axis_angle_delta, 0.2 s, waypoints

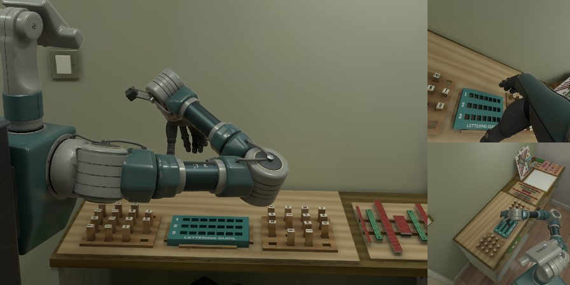R 510 -108 247, 0 0 -100, 100 0 0, 96, tips 15 -12 123, 21 106 124, 4 106 125, -13 107 122, -28 104 102. Base. Camera -1011 -857 830, 87 38 -31, 40 -92 0

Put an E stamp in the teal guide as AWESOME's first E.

position: 0.0 -0.2 -0.1; rotation: 0.75 -0.60 -0.28 0.1
base: -0.1 -2.7 4.2
